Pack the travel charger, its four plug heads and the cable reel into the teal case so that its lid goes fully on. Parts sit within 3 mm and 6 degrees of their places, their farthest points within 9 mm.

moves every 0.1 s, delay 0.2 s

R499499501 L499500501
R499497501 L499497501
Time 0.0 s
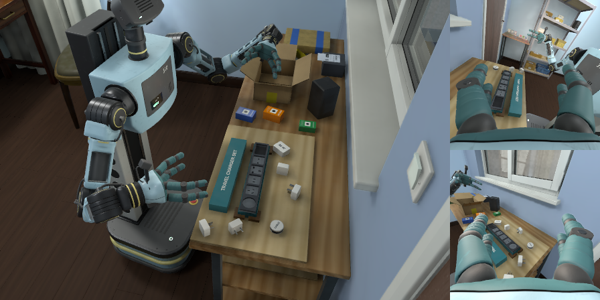C544 R479673408586507550550487414112t519434631i519566631m481566631r481434631e400723424 L535678549473507404408467524112t519566631i519434631m481434631r481566631e491721611

R499492501e500492500 L499492501e500492500
R499484500e500484500 L499484500e500484500
R499476500e500477500 L499476500e500477500
R499470500e501473497 L499470500e503473500
R499469501e501472497 L499469501e503473500
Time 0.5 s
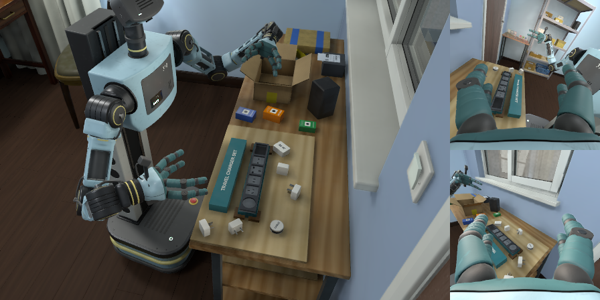C544 R479670407586507550550487414112t519434631i519566631m481566631r481434631e400721424 L535674549473507404408467523112t519566631i519434631m481434631r481566631e491719611

R499471501e501473498 L499472501e502474500
R499474501e500475500 L499474501e500475500
R499475501e500475501 L499475501e500475500
R499475501e500475500 L499474500e500474500
R499475500e500475500 L499474500e500475500
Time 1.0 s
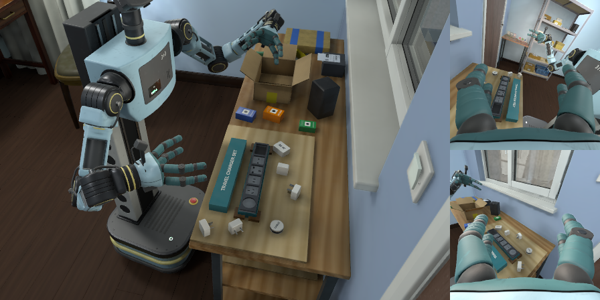C544 R479657408586507550550487414112t519434631i519566631m481566631r481434631e400709423 L535661549473507404408467523112t519566631i519434631m481434631r481566631e492707612

R499475500e500475500 L499475500e500475500
R499476500e500475501 L499476501e500475499
R499477501e500476502 L499478501e498476499
R499482501e500479504 L499482501e497479499
hold
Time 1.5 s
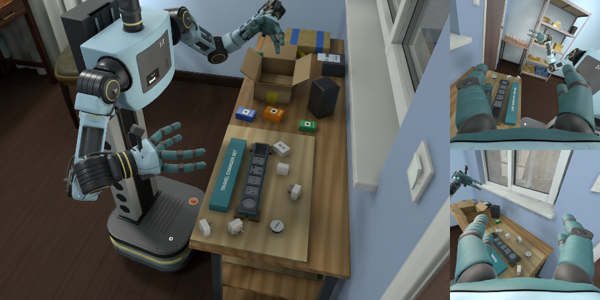C544 R479646407586507550550487414112t519434631i519566631m481566631r481434631e400698423 L535650549473507404408467524112t519566631i519434631m481434631r481566631e492696612

hold
hold
hold
hold
hold
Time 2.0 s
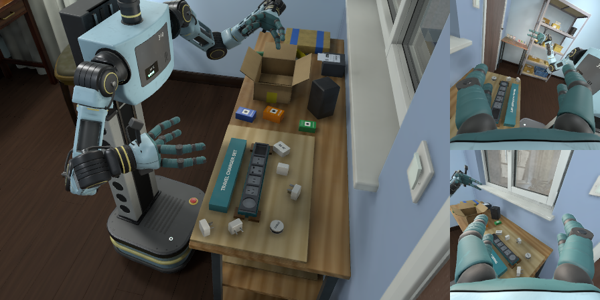C544 R479643407586507550550487414112t519434631i519566631m481566631r481434631e400693424 L535647549473507404408467523112t519566631i519434631m481434631r481566631e491690611

B501503502
B505513509
B511527519
B516539528
B520548534
B521552536
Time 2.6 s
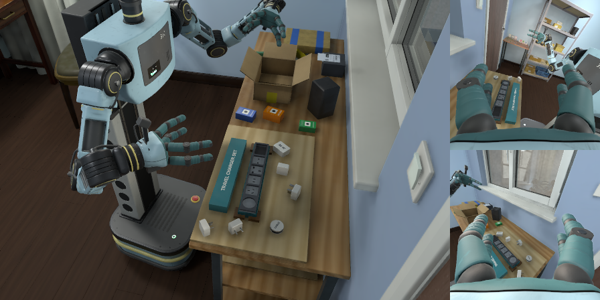C544 R485643412585506552552488416112t519434631i519566631m481566631r481434631e407693428 L537646555476508403408468521112t519566631i519434631m481434631r481566631e493690618

B520550534
B516542529
B512530522
B506515512
hold
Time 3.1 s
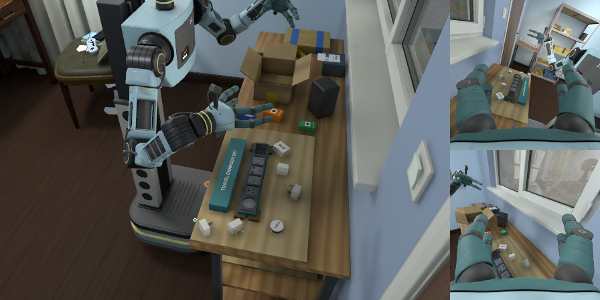C544 R520642445578507562563487423112t519434631i519566631m481566631r481434631e439693448 L554647593488507401406467509112t519566631i519434631m481434631r481566631e500690647

hold
hold
hold
hold
hold
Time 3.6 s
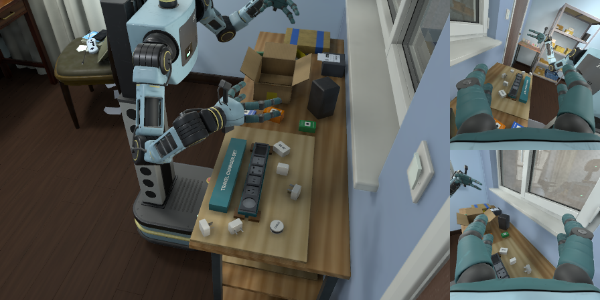C544 R523643447577506564564488424112t519434631i519566631m481566631r481434631e443693451 L554647597490507401406468507112t519566631i519434631m481434631r481566631e501690651

hold
hold
R499501499t500507500i500493500m500493500r500507500
R499502500t500512500i500488500m500488500r500512500
Rt500511500i500489500m500489500r500511500
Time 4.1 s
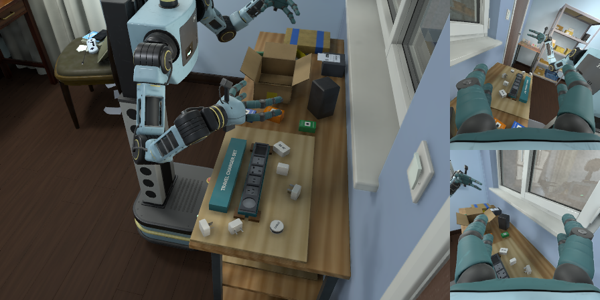C544 R524643448577507564564487424112t519434631i519566631m481566631r481434631e443693451 L555647598490507401406467507112t519566631i519434631m481434631r481566631e501690651

R499501500t500511499i500489499m500489499r500511499
R499500500t500511500i500489500m500489500r500511500
Rt500511500i500489500m500489500r500511500
Rt500512500i500488500m500488500r500512500
Rt500501500i500499500m500499500r500501500
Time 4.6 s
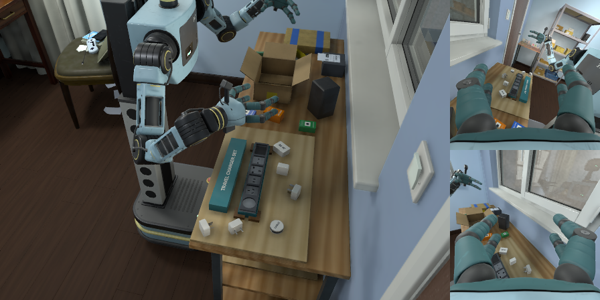C544 R524643448577507564564487424083t519451631i519550631m481550631r481450631e443693452 L555647598490507401406467507112t519566631i519434631m481434631r481566631e501690651

Rt500507499i500489499m500489499r500511499
R498499501t500503500i500496500m500496500r500504500
Ri500496500m500496500r500504500
R498499501t500508500i500489499m500489499r500511499
Rt500501500i500499500m500499500r500501500
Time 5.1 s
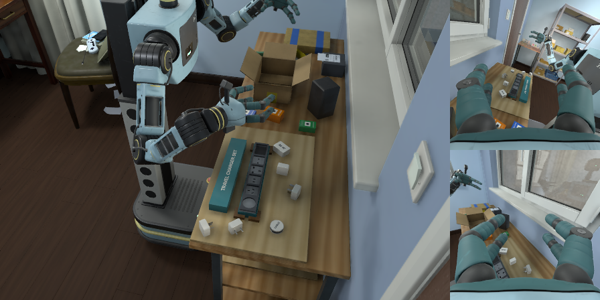C544 R524643448577507564564487424059t519463631i519538631m481538631r481462631e443693452 L555647598490507401406467507112t519566631i519434631m481434631r481566631e501690651

Rt500499500
hold
hold
R499500500500500501500
R500504499502501504500
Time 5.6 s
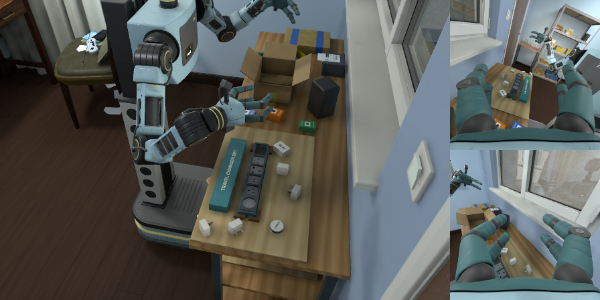C544 R524643448577507564564487424056t519464631i519536631m481536631r481464631e443693452 L555647598490507401406467507112t519566631i519434631m481434631r481566631e501690651

R502511496506503510500e498501501
R503521493511506517500e496503504
R504531489517510525500e494504505
R504542486522514533500e490504506
R502552483527518539500e488504507
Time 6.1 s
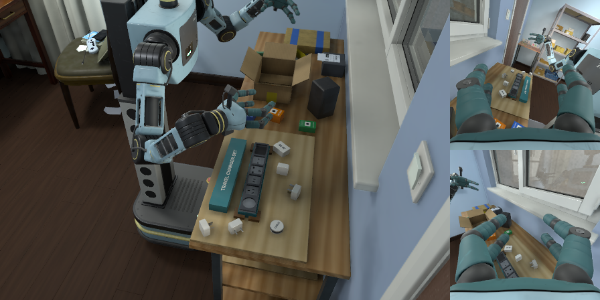C544 R525648447578512561561503421056t519464631i519536631m481536631r481464631e442693452 L555647598490507401406467507112t519566631i519434631m481434631r481566631e501690651

R499560481531523544500e486504508
R494567478535528548500e484504509
R488573477537534551500e483504509
R481577476538540553500e481504510
R473578476538545553500e480503510
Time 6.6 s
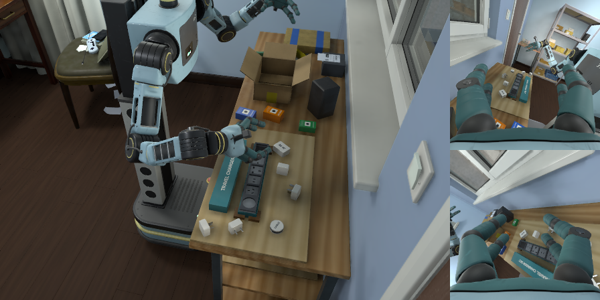C544 R525674438579539547512566426056t519464631i519536631m481536631r481464631e437695456 L555647598490507401406467507112t519566631i519434631m481434631r481566631e501690651

R465577477536550552500e479502511
R458574478533554549500e479501511
R452569480528557547500e479500511
R448562482523557543500
R447555485518556539500
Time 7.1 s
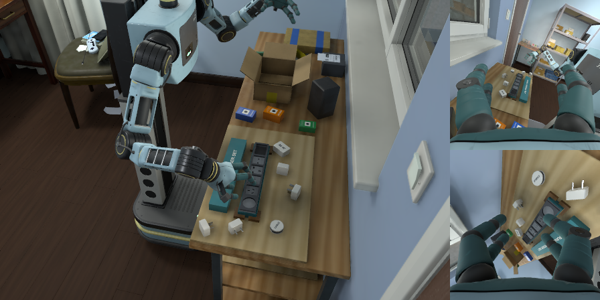C544 R511710427560575527423563496057t519464631i519536631m481536631r481464631e428697461 L555647598490507401406467507112t519566631i519434631m481434631r481566631e501690651

R448546487514552535500
R451538490510548530500
R456530492506541525500e486497506
R463522494503534520500e488497504
R472515496501525515500e491497502
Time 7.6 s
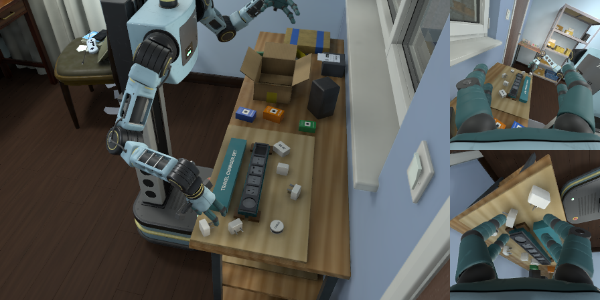C544 R488732420528595513431511572057t519464631i519536631m481536631r481464631e421697465 L555647598490507401406467507112t519566631i519434631m481434631r481566631e501690651

R482509497500516510500
R491505499500508505500
hold
hold
hold
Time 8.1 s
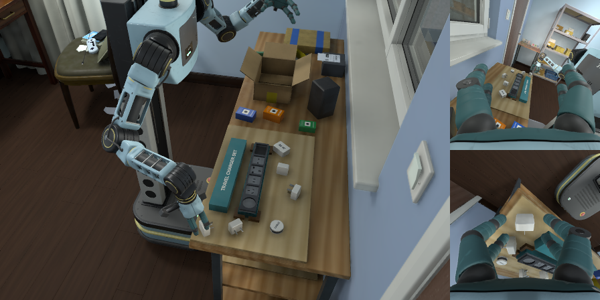C544 R479738418514599508455499589057t519464631i519536631m481536631r481464631e417696467 L555647598490507401406467507112t519566631i519434631m481434631r481566631e501690651

R499507500499500500500e495496498
R500516501e492494497
R500527501e494496499
R500532501500500499500
R500528500
R499519500t500506500i500494500m500494500r500506500
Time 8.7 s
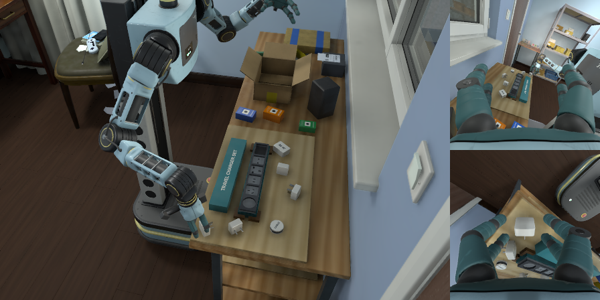C544 R479743418513599508455499589057t519464631i519536631m481536631r481464631e415695466 L555647598490507401406467507112t519566631i519434631m481434631r481566631e501690651

R499510500t500503500i500496500m500496500r500504500
Rt500511498i500483497m500483497r500517497
Rt500505500i500495500m500495500r500505500
Rt500505500i500496500m500496500r500504500
Rt500505499i500493498m500490498r500510498
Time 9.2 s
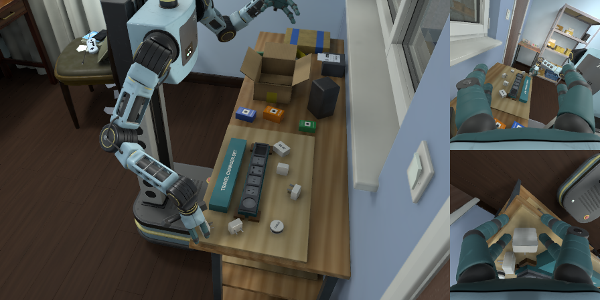C544 R479752418514599508455499589045t519469631i519530631m481530631r481470631e416695467 L555647598490507401406467507112t519566631i519434631m481434631r481566631e501690651

Rt500513496i500479493m500477493r500523493
Rt500515495i500475491m500473490r500527490
Rt500496502i500507503m500499501r500501501
hold
R499494501
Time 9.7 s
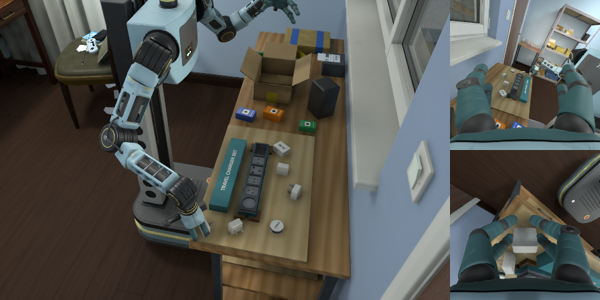C544 R479752418514599508455499589010t519484627i519510626m481526631r481474631e416695467 L555647598490507401406467507112t519566631i519434631m481434631r481566631e501690651

R499486501i500509502m500498500r500502500
R500471500
R499459500m500497499r500503499
R499450500
R499450501e492485484
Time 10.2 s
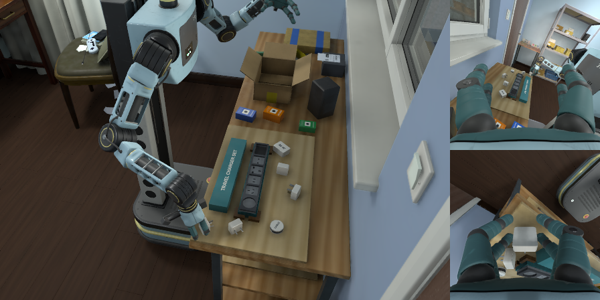C544 R479747418514599508455500589035t519474631i519526631m481528632r481472632e415695467 L555647598490507401406467507112t519566631i519434631m481434631r481566631e501690651

R500459501m500496499r500504499e492483483
R500472501e493485486
R499485500e496491492
Rm500496499r500504499
R499498500m500495499r500505499
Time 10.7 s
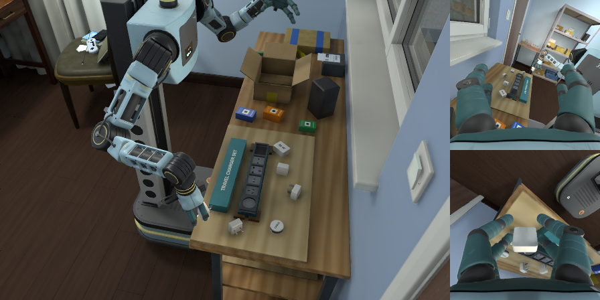C544 R479728419514599507455500589036t519474631i519526631m481528631r481472631e412689461 L555647598490507401406467507112t519566631i519434631m481434631r481566631e501690651

hold
hold
R501500502500501499500
R508501507502503496500e499500501
R521504517506507490500m500494499r500506499e498500503
R538506530512513483500e496500505
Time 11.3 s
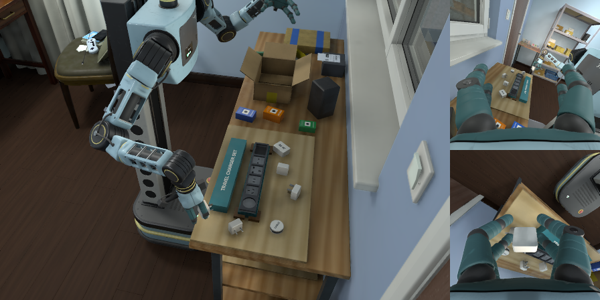C544 R479727419515599508456500590036t519474631i519526631m481528631r481472631e412688460 L555647598490507401406467507112t519566631i519434631m481434631r481566631e501690651

R554504546520520476500e495501508
R565496560531529472500e493502510
R571485571545537470500m500493499r500507499e491502512
R571471575560545471500e489502515
R565459570574551475500e488502517
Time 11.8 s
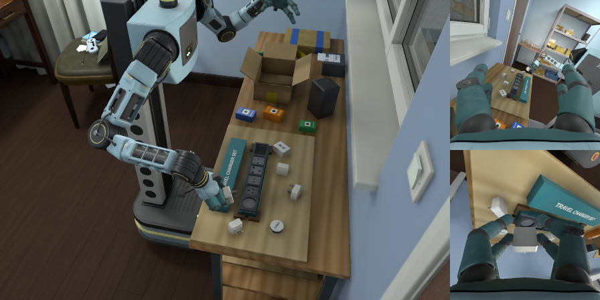C544 R501728437547585525480483596036t519474631i519526631m481527631r481473631e410688462 L555647598490507401406467507112t519566631i519434631m481434631r481566631e501690651

R554452555587554482500m500493498r500507498e487502519
R541455534597554489500e487502519
R528467514602552495500e488501520
R515487498602549500500r500508498e489501520
R503508491598545504500
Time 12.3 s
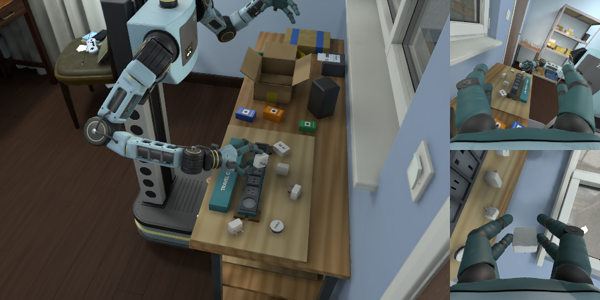C544 R527709462592522532519403514036t519474631i519526631m481527631r481473631e405688468 L555647598490507401406467507112t519566631i519434631m481434631r481566631e501690651

R493525490589541507500m500493499
R487534494576535508500m500492499
R485535499560529508500
R486529502542521507500r500509499e495499509
R491518503524512504500m500492498e497499503
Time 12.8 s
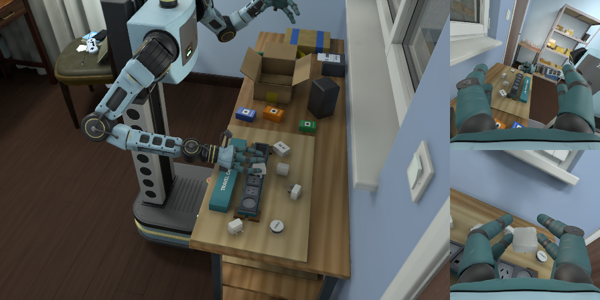C544 R528715458598516487493471404036t519474631i519526631m481527631r481473631e401688475 L555647598490507401406467507112t519566631i519434631m481434631r481566631e501690651

R495508502511505502500e499499500
Rm500491498r500509498e500499499
hold
R499500500
hold
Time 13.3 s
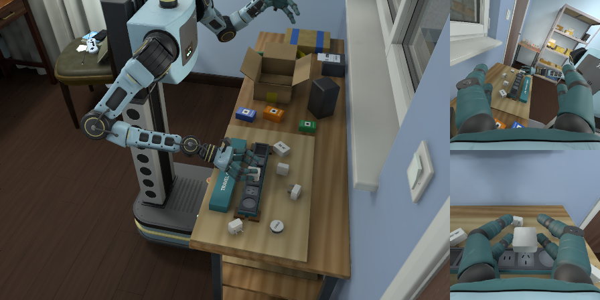C544 R525721459594526480479500402036t519474631i519526631m481527631r481473631e399688478 L555647598490507401406467507112t519566631i519434631m481434631r481566631e501690651

hold
R499504499
R499511499m500490498
R499521500
R499529500500501500500
R499531500r500510498
R499529499r500510497
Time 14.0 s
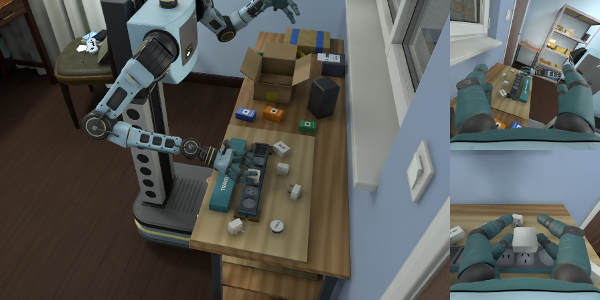C544 R525725459594527480479500402036t519474631i519526631m481527631r481473631e400689480 L555647598490507401406467507112t519566631i519434631m481434631r481566631e501690651

R499522500
R499515500500500499500
R498509500
R498505500m500489498
hold
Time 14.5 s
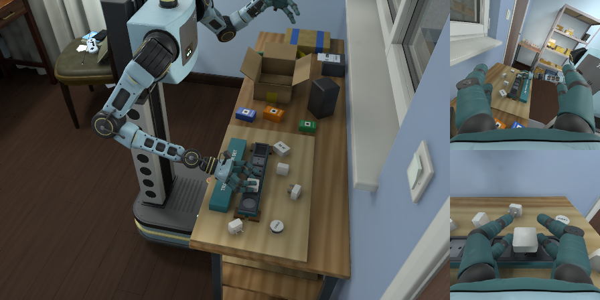C544 R525737459594526479478500402036t519474631i519526631m481527631r481473631e404695489 L555647598490507401406467507112t519566631i519434631m481434631r481566631e501690651

Rm500489497
R500500499
hold
Rm500489497r500511498
hold
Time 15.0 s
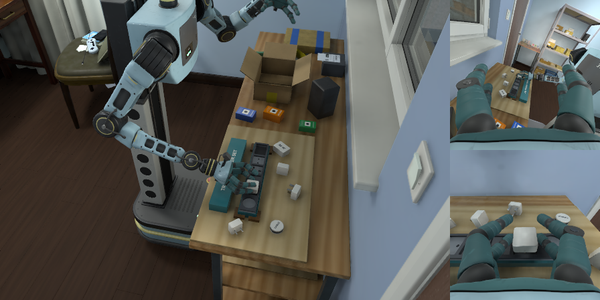C544 R525738459594526479478500402036t519474631i519526631m481527631r481473631e404696490 L555647598490507401406467507112t519566631i519434631m481434631r481566631e501690651

hold
hold
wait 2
R499503499t500489500i500510500m500500499r500501499
R499506500m500502499r500499499
R499508500m500503499r500497499
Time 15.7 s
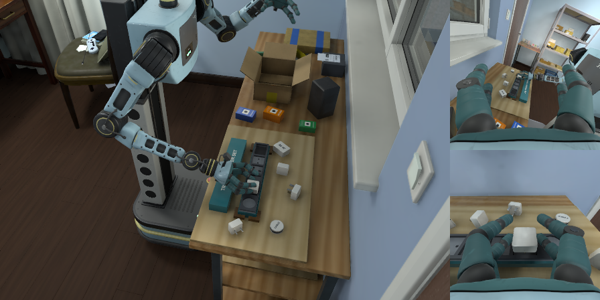C544 R525738458594526479478500402036t519474631i519526631m481526631r481473631e405696490 L555647598490507401406467507112t519566631i519434631m481434631r481566631e501690651

R499508500m500504500r500496500
R499506500m500506500r500495500
Rm500506501r500494501
Rm500505501
Rr500496501
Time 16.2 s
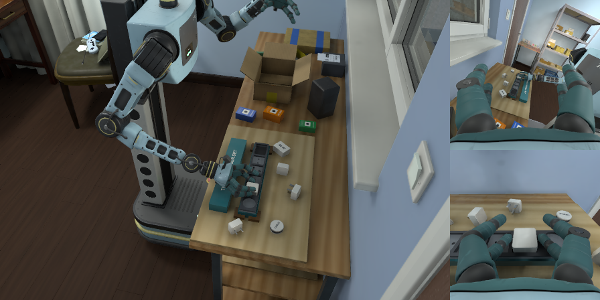C544 R525741458594526479478500402056t519463631i519536631m481531630r481469631e406697491 L555647598490507401406467507112t519566631i519434631m481434631r481566631e501690651

Rm500502500r500498500
R499499499
R499495499
R500490499500500501500
R504484499501501504500
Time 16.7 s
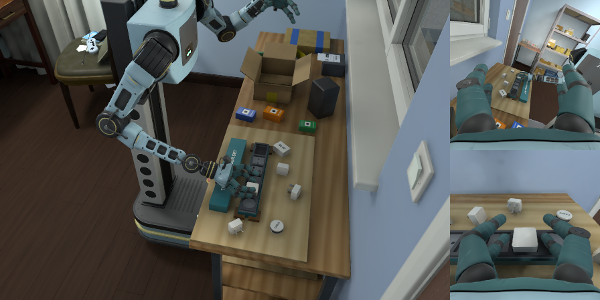C544 R525741458594526479478500402057t519463631i519536631m481536631r481464631e406697491 L555647598490507401406467507112t519566631i519434631m481434631r481566631e501690651

R508481499502502507500
R515482499505503511500e506484437
R520487499506503515500e519481423
R524493498508504518500
R525498498508504521500
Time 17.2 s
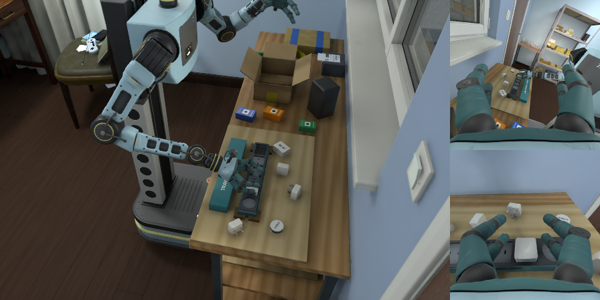C544 R529735458591536478476501403057t519463631i519536631m481537631r481464631e405693479 L555647598490507401406467507112t519566631i519434631m481434631r481566631e501690651

R526500498508504522500
R526500498508504523500
R526500497508504523500
R527500497509505523500
R528499497509505522500
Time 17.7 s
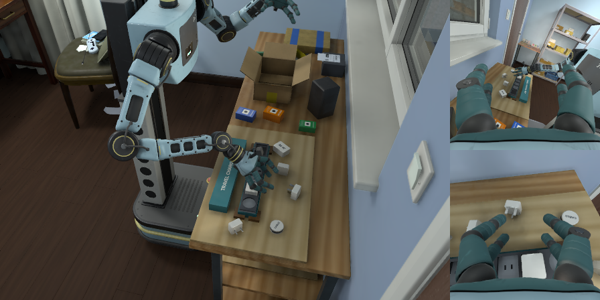C544 R540735457573564478468504405057t519463631i519536631m481537631r481464631e424688452 L555647598490507401406467507112t519566631i519434631m481434631r481566631e501690651

R528499498509504522500
R528499499509504522500
R529499499509504521500
R529499499509504521500
R529499498509504521500
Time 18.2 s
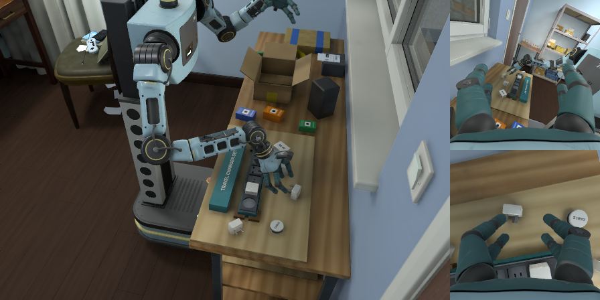C544 R552736456545588484460504408057t519463631i519536631m481537631r481464631e449691450 L555647598490507401406467507112t519566631i519434631m481434631r481566631e501690651

R529499498509505521500
R528499498508505521500
R526500498507504519500
R522500499506504517500
R515500499505503512500
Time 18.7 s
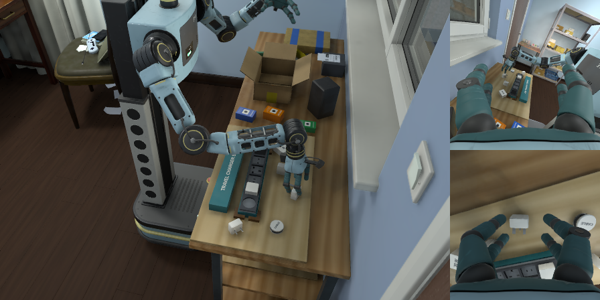C544 R565737455513599494453501412057t519463631i519536631m481537631r481464631e478688458 L555647598490507401406467507112t519566631i519434631m481434631r481566631e501690651

R509499499503502508500
hold
hold
hold
hold
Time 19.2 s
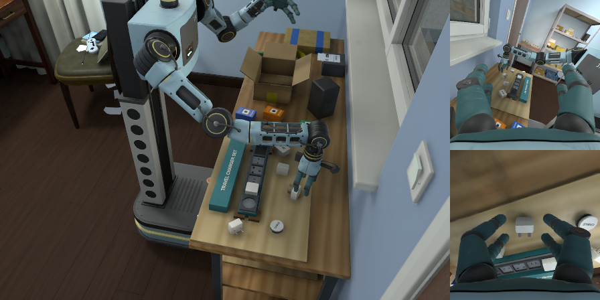C544 R570737455498600500450499413057t519463631i519536631m481537631r481464631e495678466 L555647598490507401406467507112t519566631i519434631m481434631r481566631e500690651

R499506500
R499513501
R499522502
R498526501
R498523500
R498515500t500506500i500495500m500494500r500506500
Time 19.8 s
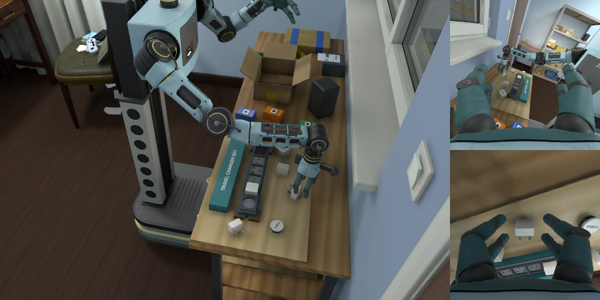C544 R570741456498600500450499413057t519463631i519536631m481537631r481464631e496678467 L555647598490507401406467507112t519566631i519434631m481434631r481566631e501690651

R499508500t500510500m500490500r500510500
R499504500t500505500i500495500m500495500r500505500
Rt500505500i500495500m500495500r500505500
Rt500503500i500494500m500496500r500503500
Rt500504499i500495499m500494499r500506499
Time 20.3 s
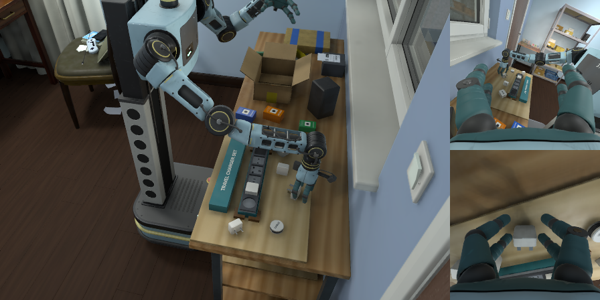C544 R570748456498600500450499413045t519471631i519532631m481530631r481470631e497678469 L555647598490507401406467507112t519566631i519434631m481434631r481566631e500690651

Rt500510497i500486496m500485496r500516496
Rt500501500i500499500m500498500r500502500
Rt500498501
R498498500
R498491500m500497500r500502500
